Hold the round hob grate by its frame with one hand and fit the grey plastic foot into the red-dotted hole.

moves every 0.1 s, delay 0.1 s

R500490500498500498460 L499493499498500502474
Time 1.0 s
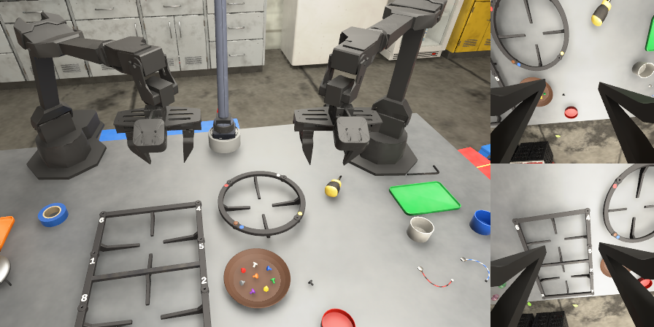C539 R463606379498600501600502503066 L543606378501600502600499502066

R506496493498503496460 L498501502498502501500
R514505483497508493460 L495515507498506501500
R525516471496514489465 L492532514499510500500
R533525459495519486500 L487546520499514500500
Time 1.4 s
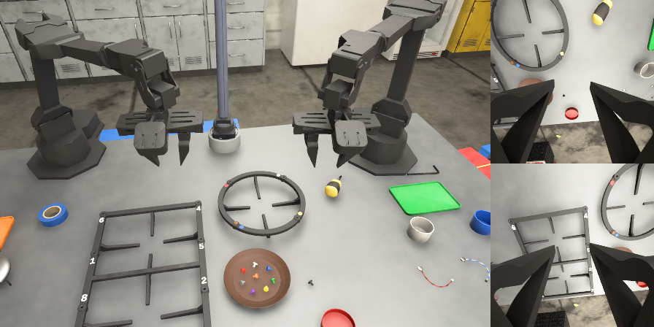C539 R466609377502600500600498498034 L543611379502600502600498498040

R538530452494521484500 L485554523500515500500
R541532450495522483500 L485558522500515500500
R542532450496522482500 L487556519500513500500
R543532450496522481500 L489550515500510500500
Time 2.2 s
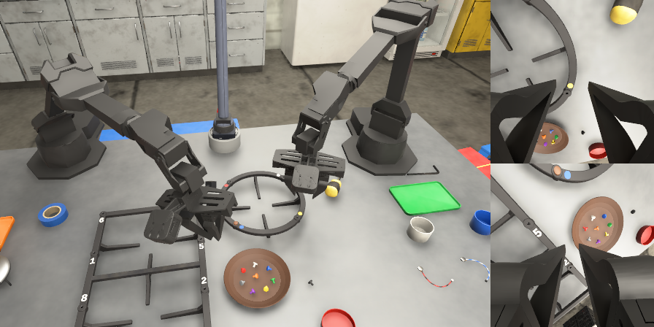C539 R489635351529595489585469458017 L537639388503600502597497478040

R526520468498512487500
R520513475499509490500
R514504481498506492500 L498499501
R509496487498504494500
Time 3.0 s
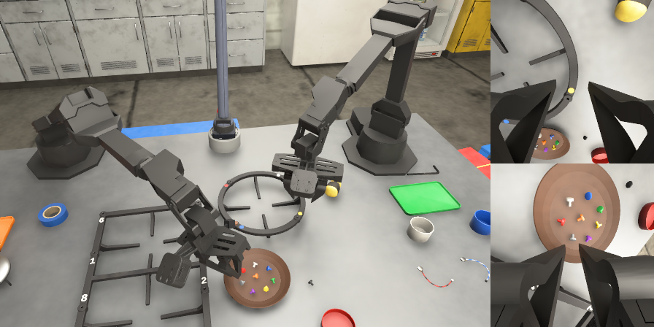C539 R497648341538591485574460446017 L537642388503600502597498477040

hold
R504483496498503495500 L498505501499501500500
R509481499497505493500 L499514501498501499500
R512488499497506493500 L499522501497501499500
R514493499 L499524501
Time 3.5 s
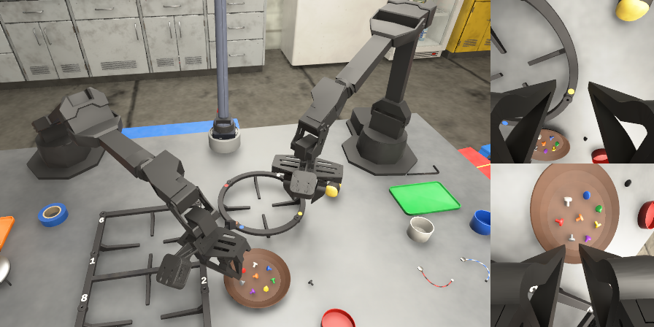C539 R498649341539591485573460444017 L537643388503600502597497476040

R514492499497502495500 L498521500
R511494500 L498515500
L498509500
L498504500
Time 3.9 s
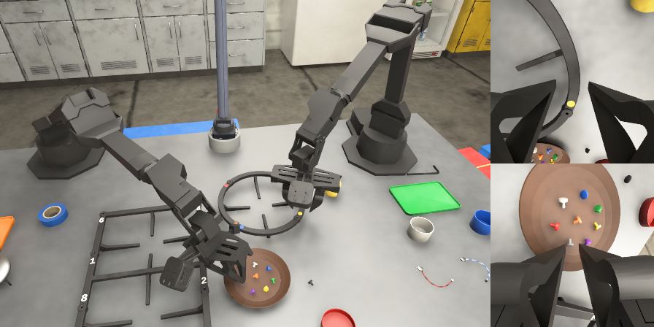C539 R500652341541590482569457442017 L537651388504600500597496476040

L498501500
hold
L499499501
hold
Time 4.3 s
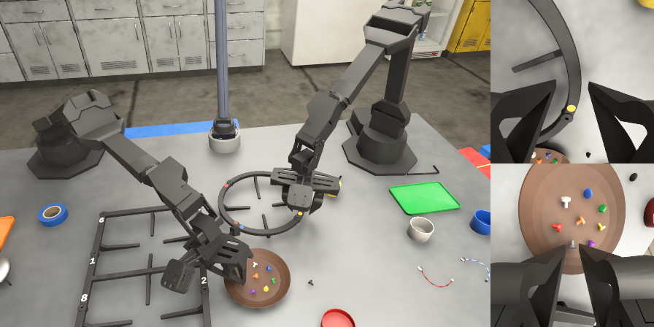C539 R500653341540590483569458442017 L537652388504600500597496476040

L499498501499500501460
R506485497 L498498500
R506486496497500497497
R505487496
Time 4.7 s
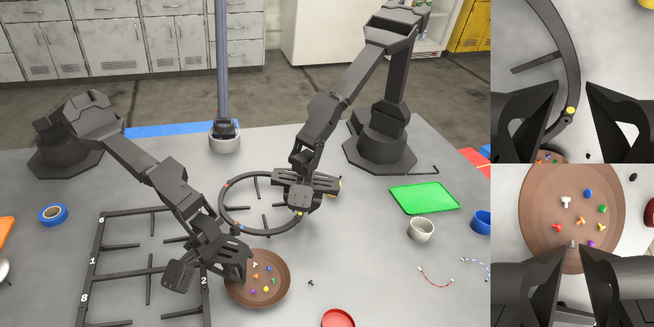C539 R500653341540590483569457442017 L537653388504600500597496476029

R505487496
R505487496
R504488497
R504488497498500498486
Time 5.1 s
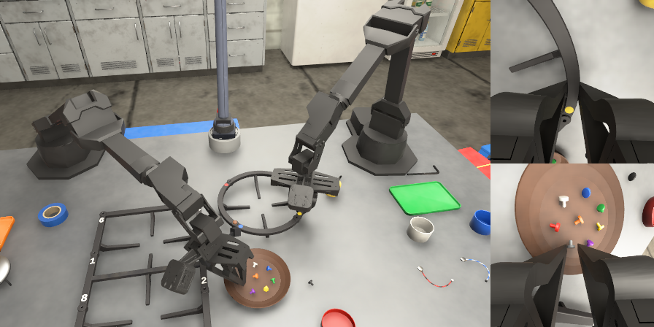C539 R500653341541589482569457442014 L537653388504600500597496477011

hold
hold
hold
R504483497497500497500
R505466498496500496500
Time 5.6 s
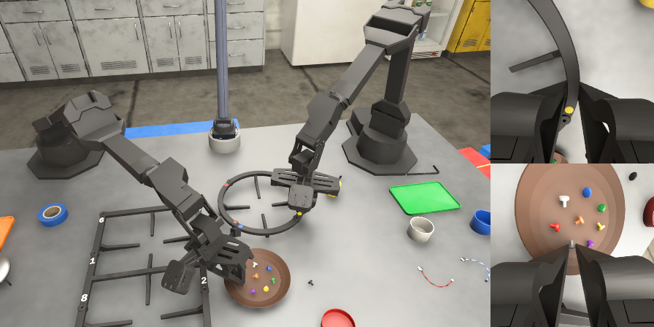C539 R500653341541590482569457442008 L537653388504600500597496477011

R506450500496500495500
R504444504
R504443507
R504452507496500496500
R504463507
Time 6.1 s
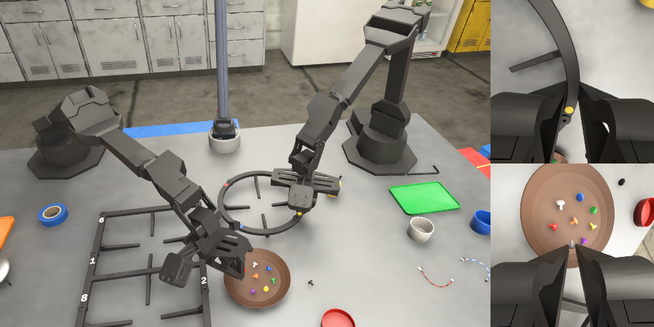C539 R500647341541589481569456442008 L537653388504600500597496477011

R505470504
hold
hold
R505471501497499496500
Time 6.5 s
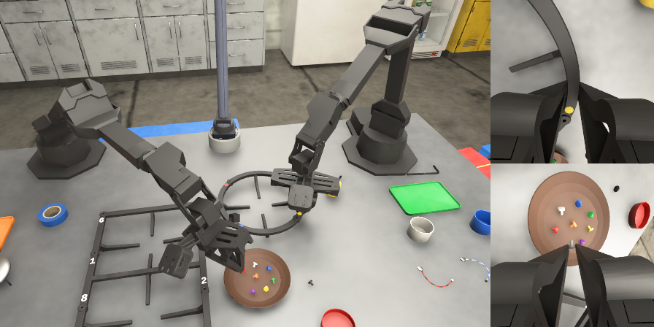C539 R500645343541589481569456442008 L537653388504600500597496477011

R504469506496494496500
R504466511494488496500
R504463517492481496500
R504461522491478495500
R504462525491475495500
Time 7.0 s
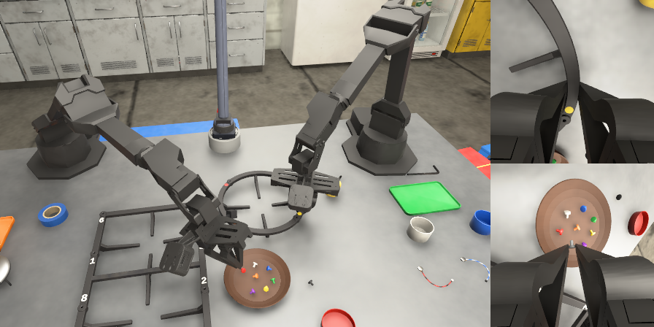C539 R499644345542589484575456451008 L537653388504600500597496477011

R503463527491475494500
R503466527491475494500
R502468527490475494500
R502469527490475493500
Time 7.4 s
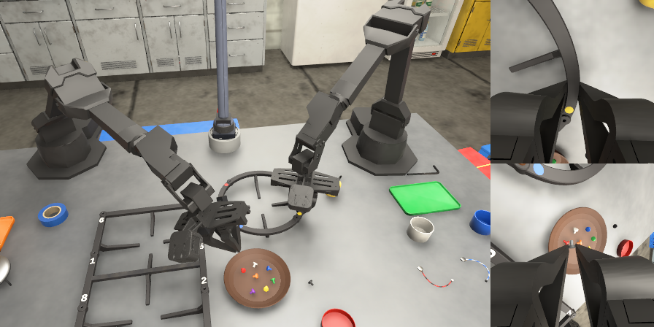C539 R498641353547588490584452476008 L537653388504600500597496477011

R502470528490475493500
R503471528490476492500
R503473528489476492500
R503474528489476491500
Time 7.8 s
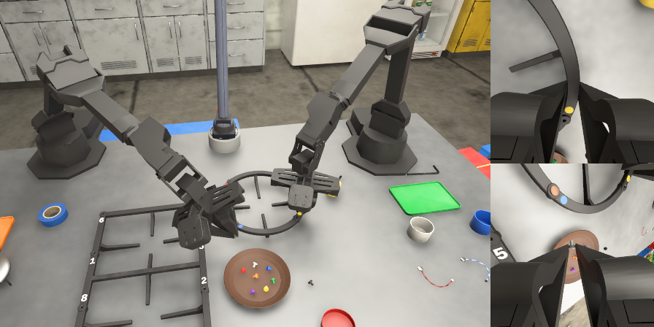C539 R497639361552586497586449504008 L537653388504600500597496477011

R503475528489476491500
R502476528489477491500
R502477527488477490500
R502477528488477490500
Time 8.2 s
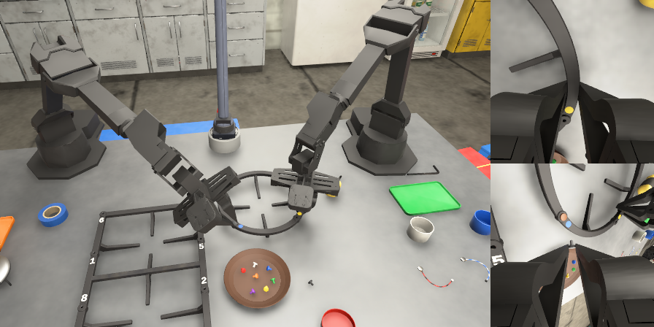C539 R497638369556583503578446531008 L537653388504600500597496477011

R502478528488477490500
R502478528488478489500
R502478528488478489500
R502479528487478488500
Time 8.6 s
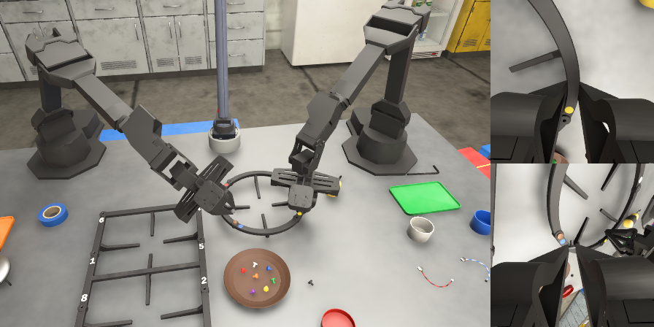C539 R496638377560579509563446556008 L537653388504600500597496477011

R502479528487478488500
R502480528487479488500
R502480528487479487500
R501481528487480487500
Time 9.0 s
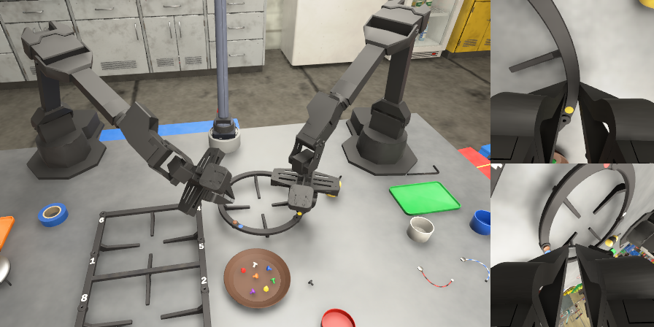C539 R495638386564575516541449576008 L537653388504600500597496477011

R501481529487480486500
R500482529487480486500
R500482529487481486500
R500483529486481486500
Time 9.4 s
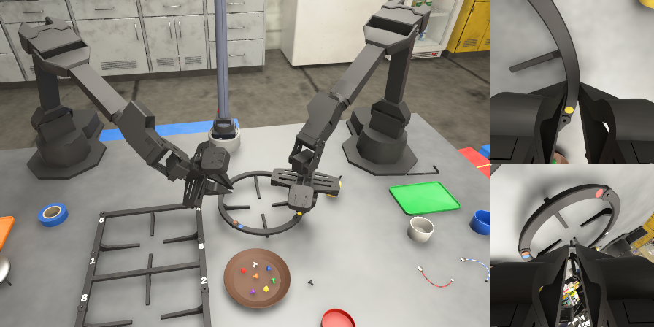C539 R494638395568569522513458590008 L537653388504600500597496477011

R500484528486482485500
R500486529486481485500
R500487528486482485500
R500490526487484486500
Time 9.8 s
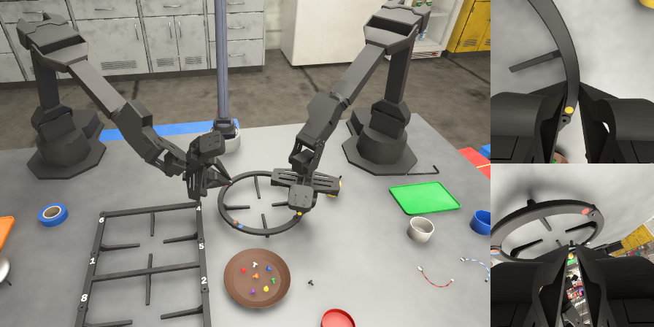C539 R493638404571564528489471595008 L537653388504600500597496477011

R500492525488485486500
R501496522490488488500
R501498519492490490500
R501499515494492492500
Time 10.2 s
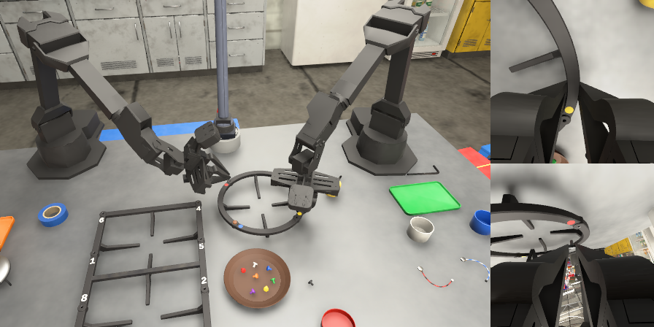C539 R492640410573560532472484595008 L537653388504600500597496477011

R501500511496494494500
R501500507
R501499505
hold
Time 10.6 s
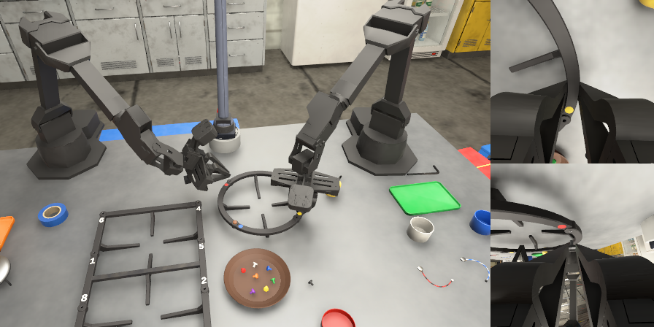C539 R492642413575557534464491593008 L537653388504600500597496477011

hold
hold
R504498501502501498500
R506500500504503499500
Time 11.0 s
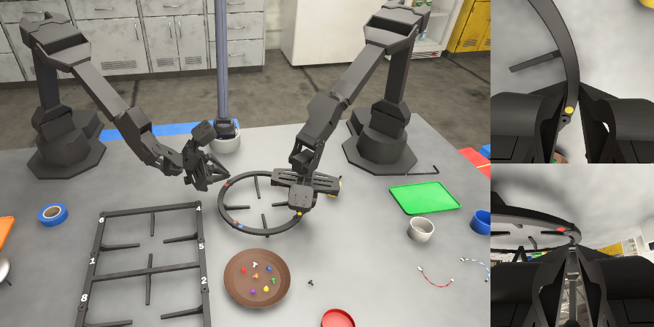C539 R492642413575557534464491593008 L537653388504600500597496477011

R505502500504503499500
R504501500503502499500
R503500499502502499500
R502499499501501500500
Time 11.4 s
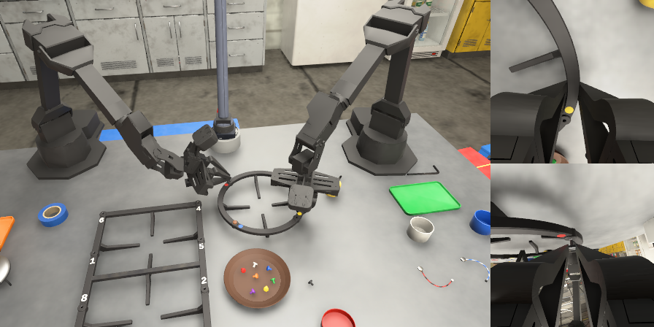C539 R492644413576556534467487594008 L537653388504600500597496477011

R502501499
R501502499
R501503499500500501500
R501503499
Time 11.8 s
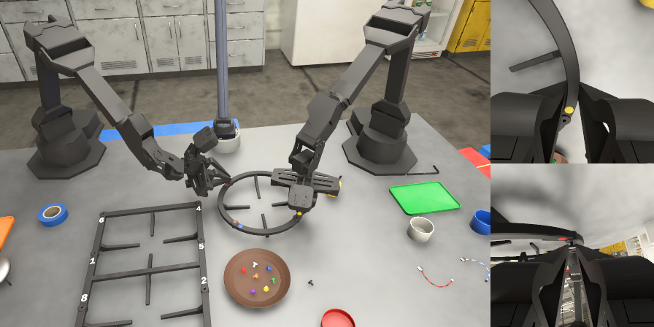C539 R493645413576556534468486594008 L537653388504600500597496477011

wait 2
R501499499500500500500
R502495499500500499510
R502495499500500499507
hold
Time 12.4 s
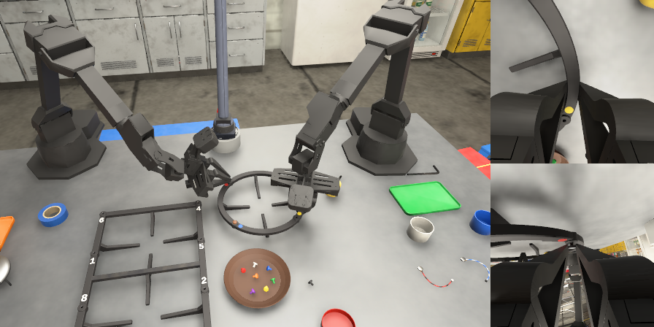C539 R492645413575556535467486594014 L537653388504600500597496477011

hold
R503492498
R504483498499501497500
R506475497499501496500
R507471497498501495500
R507469497498500495500
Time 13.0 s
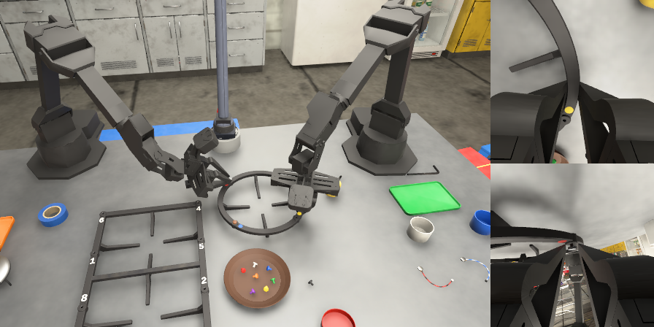C539 R492645413575556535468485594015 L537653388504600500597496477011

hold
R507476498
R507479498
hold
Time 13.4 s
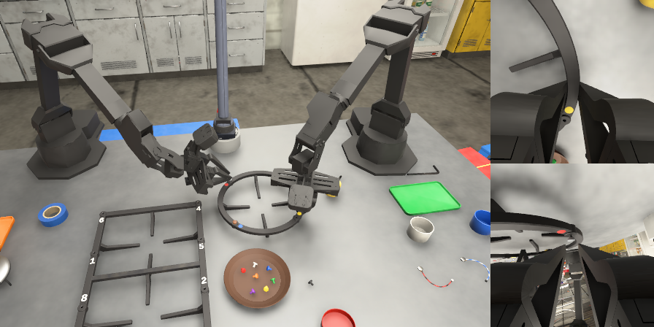C539 R493643413575556534468486594015 L537653388504600500597496477011

hold
R507480498498500496485
hold
hold
hold
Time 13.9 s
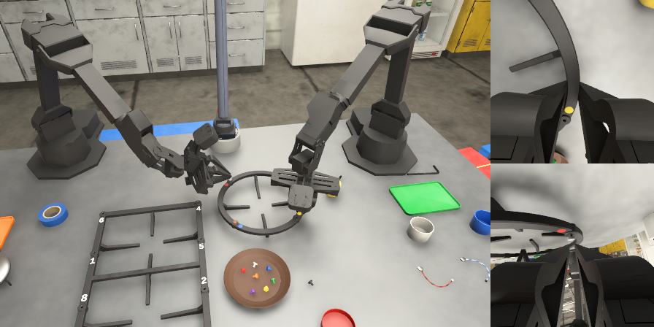C539 R493643413575556534468486594000 L537653388504600500597496477011

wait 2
R506488499500501497500
R505494500502501498500
R505496501
R504499501
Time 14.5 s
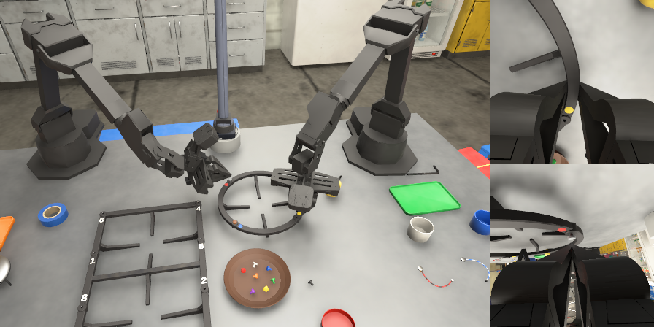C539 R493643413576556534468485594000 L537653388504600500597496477011

R503501500501500499500
R501504500501500500500
R500506500500500501500
R499508499500500502500
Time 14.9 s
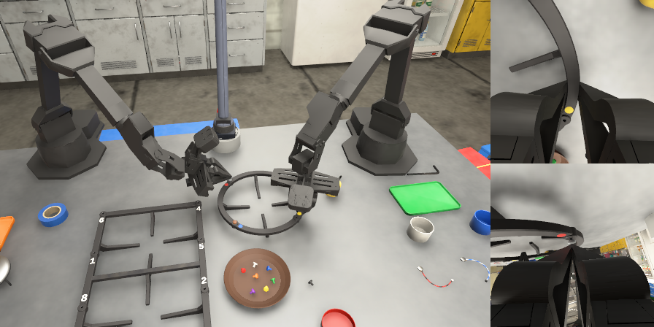C539 R493644413576555535469483594000 L537653388504600500597496477011

hold
R499505499
hold
hold
L498497501500501500525
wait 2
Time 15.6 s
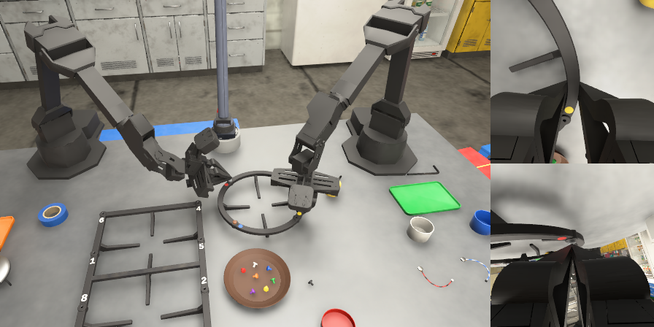C539 R493645413575556535469482594000 L537653388504600500597496477015

L497497500499501501500
hold
hold
R500493498499500500500 L496489498498501502504
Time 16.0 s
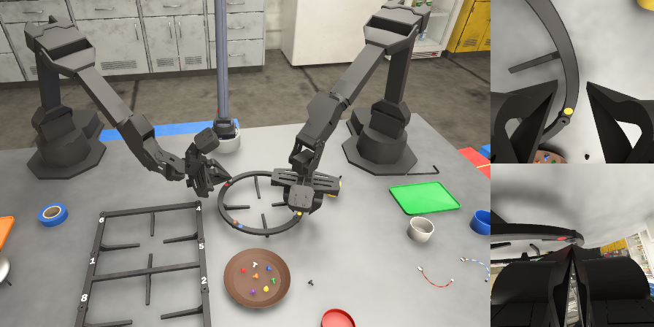C539 R493645413575555535469482594000 L537653388504600500597496477036

R502471496499501497500 L493475496497501503500
R498455493498501496540 L492460495497501504530
R490444491498501496540 L491446494
R483444488498501496540 L491443495
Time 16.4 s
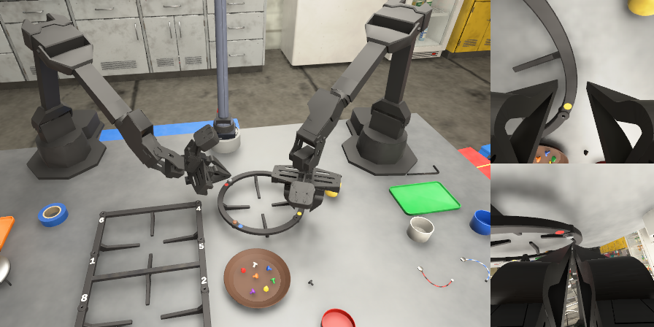C539 R492641413575556535470482594006 L537649388505600500597496477036

R479454487499501497540 L493448496
R482465489499500498540 L494457497
R488474493499500498538 L494468497
R493480496 L494477497
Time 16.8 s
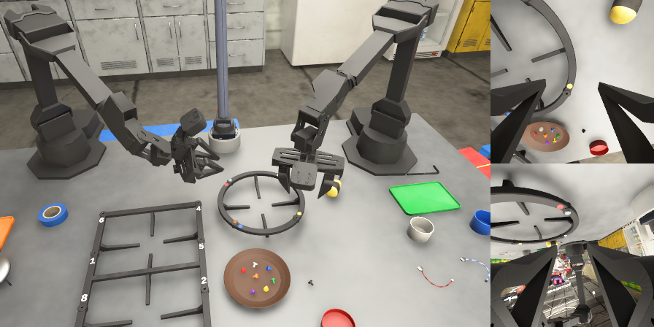C539 R487630410576555535470482594042 L537637388504600500597496477066

R497484498
hold
R500486497499501497500
hold
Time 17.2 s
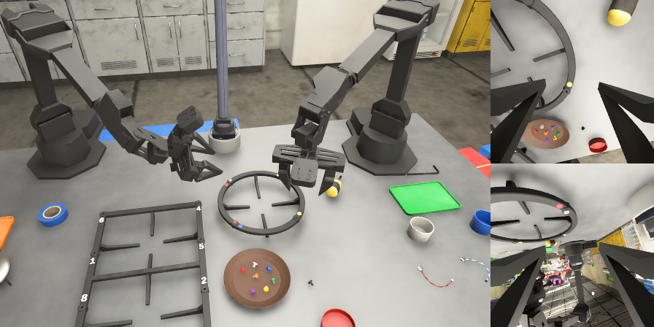C539 R486629410575556535469482593066 L537636388504600500597496477066

hold
hold
hold
hold
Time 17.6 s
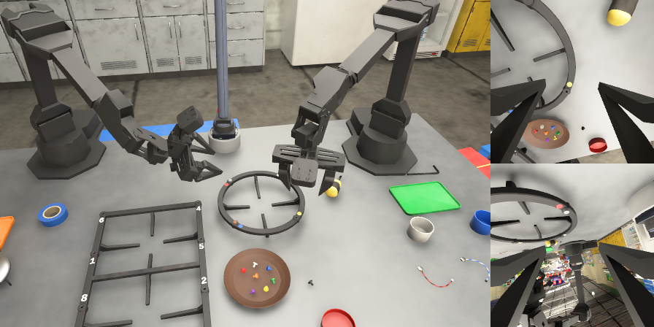C539 R486630410575556535469482593066 L537636388504600500597496477066

hold
hold
hold
hold
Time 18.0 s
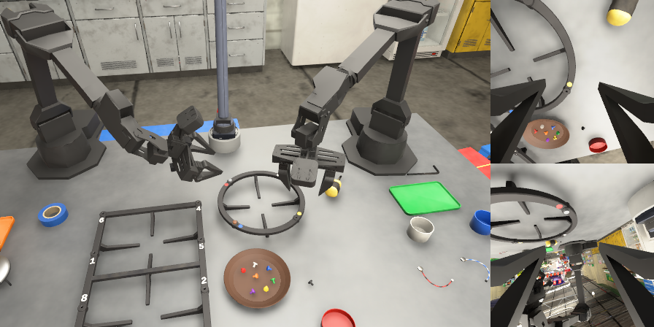C539 R486630410575556535469482593066 L537636388504600500597496477066

done
